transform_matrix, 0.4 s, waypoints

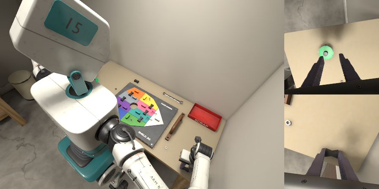R 249 -507 19, 0 0 -100, 28 -96 0, 37. L 380 390 137, 0 -1 -100, 100 6 0, 46. Base. Camera -92 -421 882, 52 38 -76, 63 -78 5
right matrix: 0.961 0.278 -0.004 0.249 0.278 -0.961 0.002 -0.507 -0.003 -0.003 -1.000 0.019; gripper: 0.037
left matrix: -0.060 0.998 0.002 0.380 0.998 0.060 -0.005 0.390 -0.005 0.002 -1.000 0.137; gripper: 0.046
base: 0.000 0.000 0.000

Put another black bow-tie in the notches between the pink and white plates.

right matrix: 0.962 0.274 -0.002 0.256 0.274 -0.962 0.002 -0.495 -0.002 -0.002 -1.000 0.073; gripper: 0.027
left matrix: -0.060 0.998 0.002 0.379 0.998 0.060 -0.005 0.390 -0.005 0.002 -1.000 0.137
